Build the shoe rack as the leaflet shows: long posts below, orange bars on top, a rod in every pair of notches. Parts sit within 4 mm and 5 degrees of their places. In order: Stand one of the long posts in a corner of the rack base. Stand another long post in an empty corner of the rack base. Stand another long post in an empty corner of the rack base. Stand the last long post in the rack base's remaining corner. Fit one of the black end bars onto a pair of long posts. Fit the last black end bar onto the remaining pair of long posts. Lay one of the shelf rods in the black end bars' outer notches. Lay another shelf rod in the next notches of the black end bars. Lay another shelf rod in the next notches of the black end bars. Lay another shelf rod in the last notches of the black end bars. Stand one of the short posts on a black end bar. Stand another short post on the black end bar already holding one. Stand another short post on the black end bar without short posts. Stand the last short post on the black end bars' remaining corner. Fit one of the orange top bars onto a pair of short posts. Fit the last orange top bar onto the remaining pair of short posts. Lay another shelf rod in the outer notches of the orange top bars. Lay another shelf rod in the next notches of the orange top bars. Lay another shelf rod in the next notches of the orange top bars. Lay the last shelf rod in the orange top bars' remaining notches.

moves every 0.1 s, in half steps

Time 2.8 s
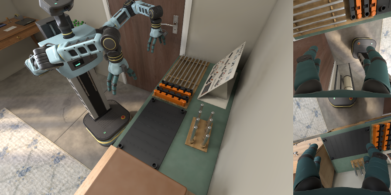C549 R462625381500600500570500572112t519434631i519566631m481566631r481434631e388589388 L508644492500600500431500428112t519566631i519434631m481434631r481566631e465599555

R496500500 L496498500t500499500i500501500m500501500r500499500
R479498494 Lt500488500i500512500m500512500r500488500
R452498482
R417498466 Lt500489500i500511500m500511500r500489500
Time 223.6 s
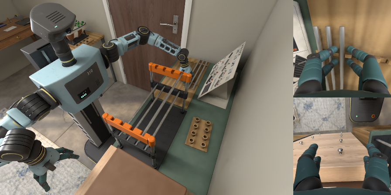C549 R406650293500600500556500583112t519434631i519566631m481566631r481434631e335624289 L564706465522597487417526549020t519518631i519482631m481482632r481518631e485624495

L498502500
hold
hold
hold
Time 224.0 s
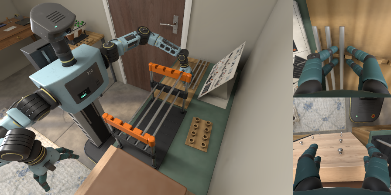C549 R406650293500600500556500583112t519434631i519566631m481566631r481434631e335624289 L564706465522597487417526549020t519518631i519482631m481482632r481518631e485624495

hold
hold
L498498496
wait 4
L498498500t500495500i500505500m500506500r500495500
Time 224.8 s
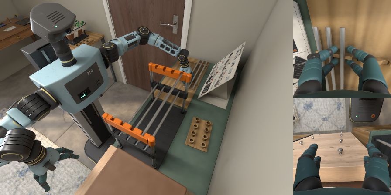C549 R406650293500600500556500583112t519434631i519566631m481566631r481434631e335624289 L564706464522597487417526549020t519518631i519482631m481482632r481518631e485624495

hold
L498496500t500495500i500505500m500506500r500495500
Lt500495500i500505500m500506500r500495500
Lt500497500i500505500m500502499r500495500
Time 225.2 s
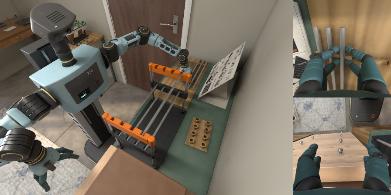C549 R406650293500600500556500583112t519434631i519566631m481566631r481434631e335624289 L564706464522597487417526549010t519513631i519487631m481487632r481513631e485624495

Lt500499500i500501500m500503499r500499500
Lt500494497i500509496m500512495r500491496
Lt500488494i500518491m500520490r500483491
Lt500485493i500523488m500525487r500477488
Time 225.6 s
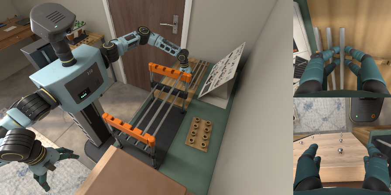C549 R406650293500600500556500583112t519434631i519566631m481566631r481434631e335624289 L564706464522597487417526549007t519512631i519488631m481488632r481512631e485624495

hold
Lr500479489
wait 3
L498472500
L498442500
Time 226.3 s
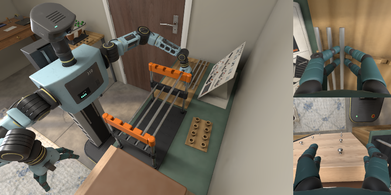C549 R406650293500600500556500583112t519434631i519566631m481566631r481434631e335624289 L564704464522597487417526550006t519511630i519489631m481489631r481511631e485624495

L498402500
L496378500
L496362500
L496356498
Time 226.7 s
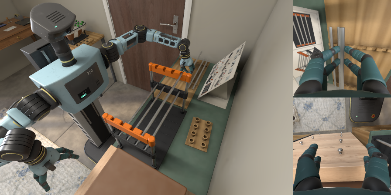C549 R406649293500600500556500583112t519434631i519566631m481566631r481434631e335624289 L564684464522597487417526549006t519511630i519489631m481489631r481511631e481623498

L496354494
L491354487
L484356477
L475358466
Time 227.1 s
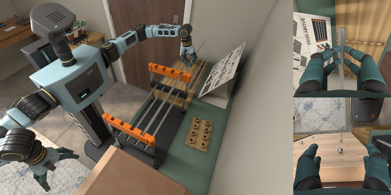C549 R406650293500600500556500583112t519434631i519566631m481566631r481434631e335624289 L563663462522597486417526549006t519511630i519489631m481489631r481511631e481621499

L468364452
L461372441
L452384425
L445396416
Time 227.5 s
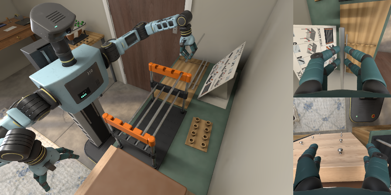C549 R406650293500600500556500583112t519434631i519566631m481566631r481434631e335624289 L556640452522597487417526549006t519511630i519489631m481489631r481511631e484618496

L438410404e526472470
L434422395e528468468
L429436387
L425448383
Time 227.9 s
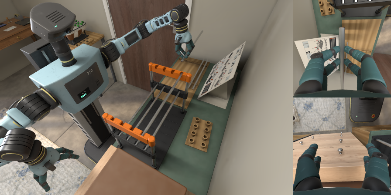C549 R406650293500600500556500583112t519434631i519566631m481566631r481434631e335624289 L546627434523597487417526549006t519511630i519489631m481489631r481511631e488613491

L423460382
L420468380
L420474378e532464443
L420476378e529460440
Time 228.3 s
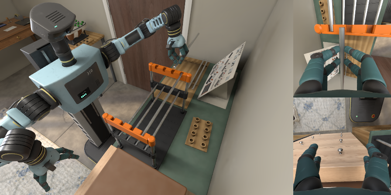C549 R406650293500600500556500583112t519434631i519566631m481566631r481434631e335624289 L535623417522597487417526549006t519511630i519489631m481489631r481511631e493608483

L420476376
L420476378
L420478378498500502500
L420478378
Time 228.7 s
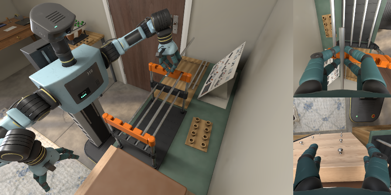C549 R406650293500600500556500583112t519434631i519566631m481566631r481434631e335624289 L522619397522597487417526549006t519511630i519489631m481489631r481511631e498601470

L420478378
L420478378e508454393
L420478378e497452390
L420478378e489454386
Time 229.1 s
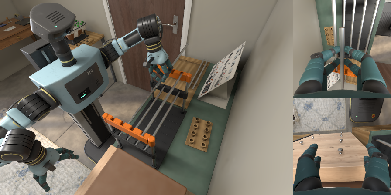C549 R406650293500600500556500583112t519434631i519566631m481566631r481434631e335624289 L508615374522597487417525549006t519511630i519489631m481489631r481511631e500594453

L418478378e481458383
L420478378e473464380
L420478378e461466379
L420482380e453472379
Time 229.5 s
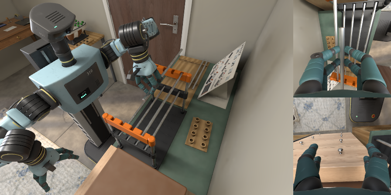C549 R406650293500600500556500583112t519434631i519566631m481566631r481434631e335624289 L497611356522597487417525549006t519511630i519489631m481489631r481511631e496587433

L423500382e449482386
L427524391e452496399
L446554418
L464574451
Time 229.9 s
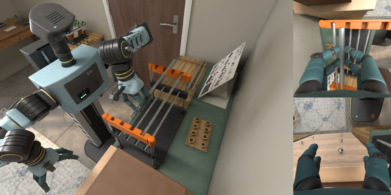C549 R405650293500600500556500583112t519434631i519566631m481566631r481434631e335624289 L485615336522597487417525549006t519511630i519489631m481489631r481511631e488585416

L482560477
L494536494
L498512500498500500500
L498502502t500488494i500523487
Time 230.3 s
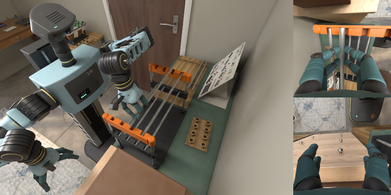C549 R406650293500600500555500583112t519434631i519566631m481566631r481434631e335624289 L484622334522597487417525549006t519511630i519489631m481489631r481511631e489588414

hold
hold
hold
hold
L500498506
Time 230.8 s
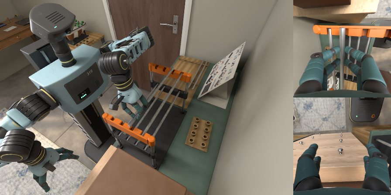C549 R406650293500600500556500583112t519434631i519566631m481566631r481434631e335624289 L483622334522597486417526549006t519511630i519489631m481489631r481511631e489588414

hold
L500498506
hold
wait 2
L500508504
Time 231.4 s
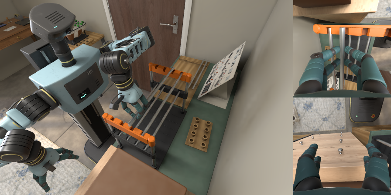C549 R406650293500600500556500583112t519434631i519566631m481566631r481434631e335624289 L484622335522597486417526549006t519511630i519489631m481489631r481511631e490588414

L500514504498500500500
L500520504
L498518504
L500516506
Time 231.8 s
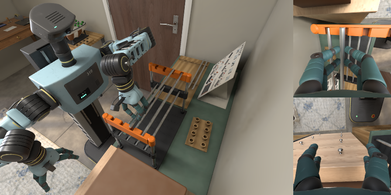C549 R406650293500600500556500583112t519434631i519566631m481566631r481434631e335624289 L484625335521597485417526549006t519511630i519489631m481489631r481511631e491590415

L500514506
L500514506502500500500
L500516506
L500518504504500498500
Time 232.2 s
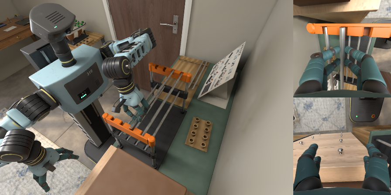C549 R406650293500600500556500583112t519434631i519566631m481566631r481434631e335624289 L484627335521597486417526549006t519511630i519489631m481489631r481511631e492591415

L500520502504500498500
L498520502506500496500
L498518502
hold
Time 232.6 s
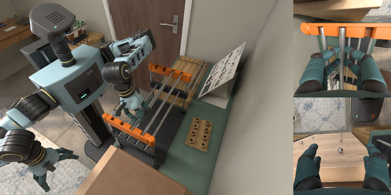C549 R406650293500600500556500583112t519434631i519566631m481566631r481434631e335624289 L484631335523597488417526549006t519511630i519489631m481489631r481511631e492592414

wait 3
Lt500494498i500511495m500513495r500489495
Lt500499500i500501500m500501500r500501500
Lt500502500i500498500m500498500r500502500
L500500504t500504500i500496500m500496500r500504500
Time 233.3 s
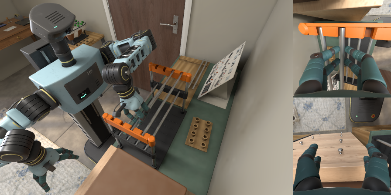C549 R406650293500600500556500583112t519434631i519566631m481566631r481434631e335624289 L484631335523597488417526550009t519513631i519487631m481488632r481513631e492592414

Lt500504500
Lt500503500i500497500r500503500
Li500497500m500496499
Lt500501500r500502500
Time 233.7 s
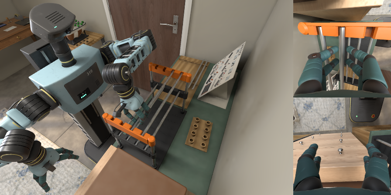C549 R406650293500600500556500583112t519434631i519566631m481566631r481434631e335624289 L484632335523597489417526550017t519517630i519484631m481484631r481517631e492592414

L496482504
L494454504t500501501i500499500m500499500
L499420514e482466503
L508394527e481456514
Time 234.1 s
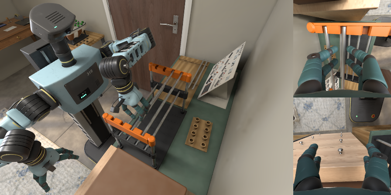C549 R406650293500600500556500583112t519434631i519566631m481566631r481434631e335624289 L484626336523597489417526550019t519518631i519483631m481482631r481518631e490590414

L528394550e493460535
L548416579e509466565
L566452601e525478594
L577484616e535496612
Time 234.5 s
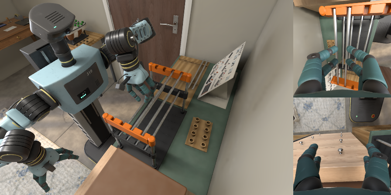C549 R406650293500600500555500583112t519434631i519566631m481566631r481434631e335624289 L492611348523596488417526549019t519518631i519482631m481482631r481518631e491584424

L580508622e539516617
L580518622e537530617
L580522622e531538614
L580524622500500502500e521540613
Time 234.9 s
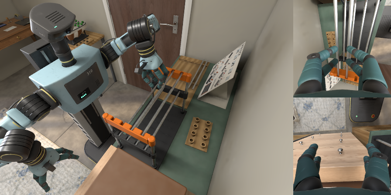C549 R406650293500600500555500583112t519434631i519566631m481566631r481434631e335624289 L505613368523596487417527550019t519518631i519482631m481482631r481518631e497587443

L580524622
L580524622
L580524622
L580524622
